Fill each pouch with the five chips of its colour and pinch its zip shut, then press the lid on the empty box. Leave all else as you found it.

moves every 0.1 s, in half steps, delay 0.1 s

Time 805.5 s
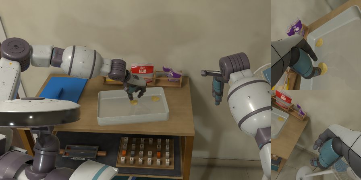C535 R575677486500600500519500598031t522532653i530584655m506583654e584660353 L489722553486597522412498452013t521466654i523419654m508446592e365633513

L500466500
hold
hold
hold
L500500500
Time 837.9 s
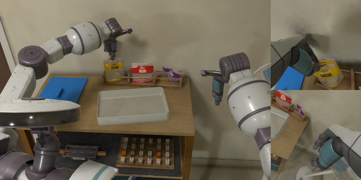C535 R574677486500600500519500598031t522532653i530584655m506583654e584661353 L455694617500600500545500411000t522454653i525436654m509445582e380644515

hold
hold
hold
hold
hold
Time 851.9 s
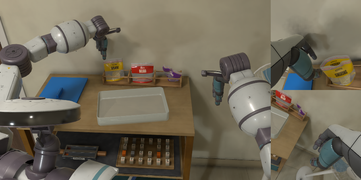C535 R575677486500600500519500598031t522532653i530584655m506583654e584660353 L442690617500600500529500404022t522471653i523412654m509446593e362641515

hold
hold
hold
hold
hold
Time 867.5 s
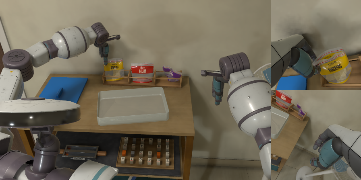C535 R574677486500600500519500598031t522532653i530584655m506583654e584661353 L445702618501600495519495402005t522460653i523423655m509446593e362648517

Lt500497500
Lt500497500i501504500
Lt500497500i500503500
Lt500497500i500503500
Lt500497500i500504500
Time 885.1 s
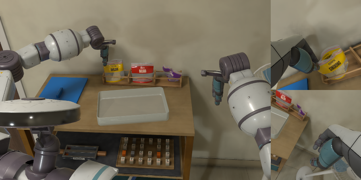C535 R574677486500600500519500598031t522532653i530584655m506583654e584661353 L445701613500600502497502400000t519452654i525434655m509444578e350648516

hold
hold
hold
hold
hold
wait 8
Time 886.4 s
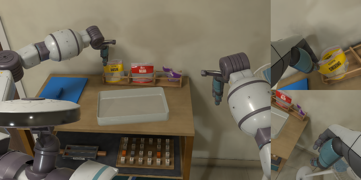C535 R574677486500600500519500598031t522532653i530584655m506583654e584661353 L445701613500600502497502400000t519452654i525434655m509444578e350648516

hold
hold
hold
hold
hold
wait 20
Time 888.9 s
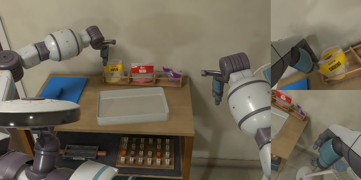C535 R574677486500600500519500598031t522532653i530584655m506583654e584661353 L445701613500600502497502400000t519452654i525434655m509444578e350648516

hold
hold
hold
hold
hold
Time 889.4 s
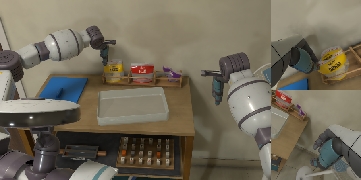C535 R574677486500600500519500598031t522532653i530584655m506583654e584661353 L445701613500600502497502400000t519452654i525434655m509444578e350648516

hold
hold
hold
hold
hold
hold
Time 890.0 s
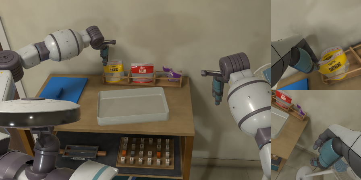C535 R574677486500600500519500598031t522532653i530584655m506583654e584661353 L445701613500600502497502400000t519452654i525434655m509444578e350648516

hold
hold
hold
hold
hold
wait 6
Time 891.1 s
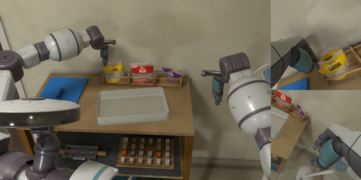C535 R574677486500600500519500598031t522532653i530584655m506583654e584661353 L445701613500600502497502400000t519452654i525434655m509444578e350648516

hold
hold
hold
hold
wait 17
Lt503488496i502511496m500500501
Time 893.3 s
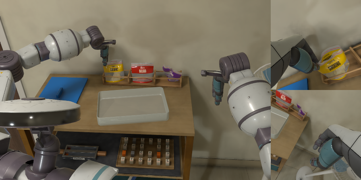C535 R574677486500600500519500598031t522532653i530584655m506583654e584661353 L445701613500600502497502400000t519452654i525434655m509444578e350648516

Lt503497498i501502499m500501505
Lt503509499i499489500m500499508
Lt502515500i497480501m500501511
Lt501515500i498483500m500500508
Li499492499m500500503
Lt500503500m500500502
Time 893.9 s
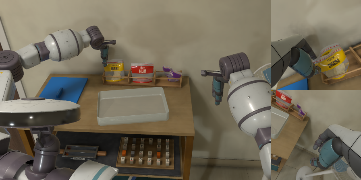C535 R574677486500600500519500598031t522532653i530584655m506583654e584661353 L445701613500600502497502400013t521465654i523418656m509445590e350648516

hold
hold
Lm500501501
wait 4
L504500501498500501500e512492501
L516500502489500502500
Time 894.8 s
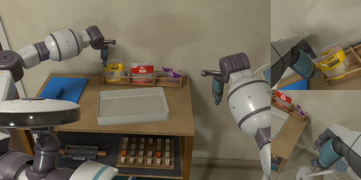C535 R574677486500600500519500598031t522532653i530584655m506583654e584661353 L445701613500600502497502400016t521468654i523416654m509446593e350648516

L523500499485500501500
L515504499490500500500
hold
hold
L498498500
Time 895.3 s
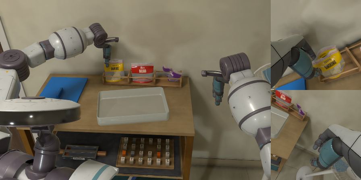C535 R575678486500600500519500598031t522532653i530584655m506583654e584660353 L449701613500600494497494400016t521468654i523416654m509446593e357648516

hold
hold
L502500500
hold
hold
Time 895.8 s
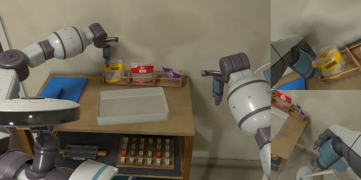C535 R575677486500600500519500598031t522532653i530584655m506583654e584660353 L449701613500600494497494400016t521468654i523416654m509446593e357648516

hold
hold
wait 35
L503500503500492500500t500497500
L505498503502482500500t500494500i500503501
L505498503502478500500
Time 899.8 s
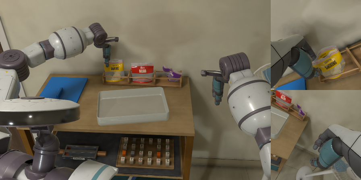C535 R574677486500600500519500598031t522532653i530584655m506583654e584660353 L449701613500600494499494400016t521467654i523416654m509446593e358648516

L505498503502480500500t500495500i500505500
Lt500495500i501507500
L500500502500496500500t500495500i501507500
Lt500495500i501506500
Lt500495500i501507500
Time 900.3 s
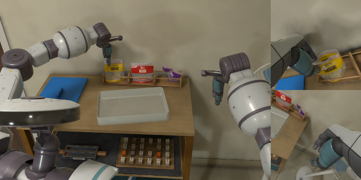C535 R575677486500600500519500598031t522532653i530584655m506583654e584660353 L450701614501600495513495401003t522459654i524424655m509446593e361647517

Lt500495500i501506500
Lt500495500i501507500
Lt500495499i501507499
Lt500494499i501507498
Lt500496499i500504499
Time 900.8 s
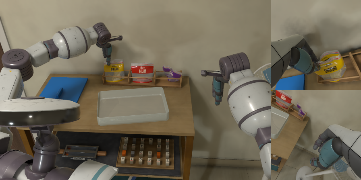C535 R575677486500600500519500598031t522532653i530584655m506583654e584660353 L450701614501600495513495401000t522453654i525432656m509446593e362647517

Lt500494498i501507498
Lt501491497i502511497m500500497
Lt501488496i502513496m500501496
Lm500500496
Lt501487496i502512496m500500496
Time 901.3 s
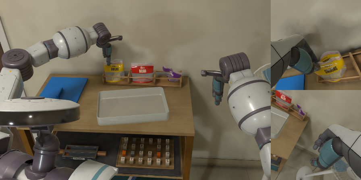C535 R574677486500600500519500598031t522532653i530584655m506583654e584660353 L450701614501600495513495401000t522454654i525433656m509446590e362647517

Lm500500496
Lm500500496
Lm500500496
Lm500500496
Lm500500496
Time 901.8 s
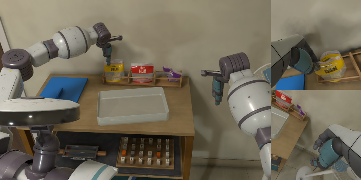C535 R574677486500600500519500598031t522532653i530584655m506583654e584660353 L450701614501600495513495401000t522453654i525433656m509446584e361647517

L498500500m500499497
hold
Lm500498499
Lm500499499
hold
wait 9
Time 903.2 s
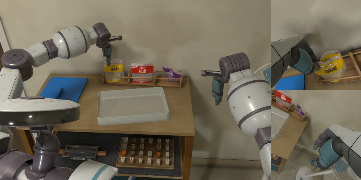C535 R574677486500600500519500598031t522532653i530584655m506583654e584660353 L449701614501600495513495401000t522454654i526433656m509444579e361647517

hold
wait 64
Lt500493498i500507498m500501503
Lt500505499i498493500m500502508
Lt500513499i497482500m500500510
Lt500514499i498487498m499499509
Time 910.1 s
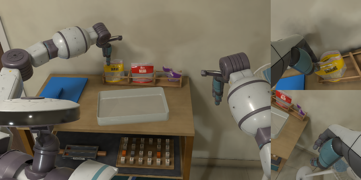C535 R574677486500600500519500598031t522532653i530584655m506583654e584660353 L449701614501600495513495401000t521456653i524432656m509446584e361647517

Lt500511500i499487498m499500507
Li499494499
Lt500501500
hold
hold
hold
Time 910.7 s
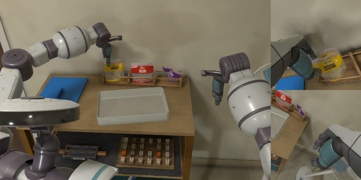C535 R574677486500600500519500598031t522532653i530584655m506583654e584660353 L449701614501600495513495401017t521468653i523416655m508446593e361647517

hold
L500498500
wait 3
L502500500
L516500502
L531500501498500501500e535496498
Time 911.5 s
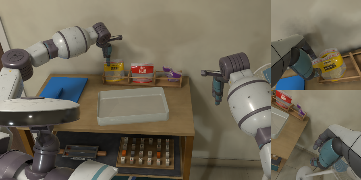C535 R574677486500600500519500598031t522532653i530584655m506583654e584660353 L450700614501600495513495401017t521468653i523416655m508446593e361647517

L527500500
hold
hold
hold
L498500500
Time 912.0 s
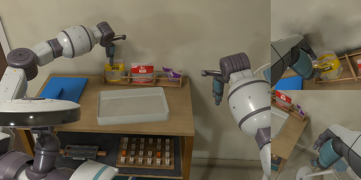C535 R574677486500600500519500598031t522532653i530584655m506583654e584660353 L454700614501600494513494401017t521468653i523416655m508446593e367647517

hold
hold
L502500500
hold
hold
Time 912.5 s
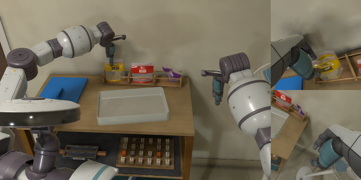C535 R575677486500600500519500598031t522532653i530584655m506583654e584660353 L454700614501600494513494401017t521468653i523416655m508446593e367647517

hold
hold
hold
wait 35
L503500503t500496500i500504500
L505500505502500500500t500495500
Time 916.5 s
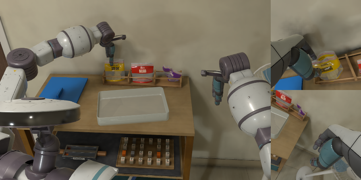C535 R574677486500600500519500598031t522532653i530584655m506583654e584660353 L454700614501600494513494401017t521468653i523416655m508446593e367647517

Li501505500
Lt500497500i501505500
Lt500497500i501505500
Lt500497500i500505500
Lt500497500i500505500
